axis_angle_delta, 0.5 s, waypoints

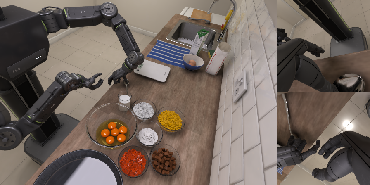R 399 162 97, 14 99 2, 3 2 -100, 30, tips 13 18 105, 20 60 105, 6 61 105, -8 34 55, -18 33 49. L 460 249 18, 6 -1 -100, 85 52 4, 81, tips 13 10 103, 20 -89 104, 5 -90 105, -8 -34 55, -18 -33 50. Camera 798 -341 664, -22 65 -73, 90 42 10

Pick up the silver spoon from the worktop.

right position: 0.0 0.0 0.1; gripper: 3.0; thumb: 0.0 0.0 0.0; index: 0.0 0.1 0.0; middle: -0.1 -0.1 0.1; ring: 0.0 0.0 0.0; little: 0.0 0.0 -0.1
left position: 0.8 -0.3 2.4; rotation: 0.10 -0.16 0.98 14.8; gripper: 7.3; thumb: 0.0 -0.6 0.1; index: 0.0 0.8 0.1; middle: 0.0 0.9 0.0; ring: 0.0 0.0 0.0; little: 0.1 0.0 0.0
